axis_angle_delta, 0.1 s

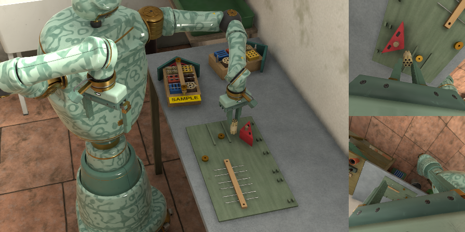R 441 -261 456, -1 0 -100, -96 -26 1, 110. L 443 296 90, 0 0 -100, -33 -94 0, 24. Base. Camera 1196 -760 1262, -53 52 -67, 71 70 -2

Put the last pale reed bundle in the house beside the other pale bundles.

right position: 0.0 0.0 0.0
left position: 0.0 0.1 3.8; rotation: 0.72 0.42 0.55 0.1; gripper: 2.0
base: 0.0 0.0 0.0
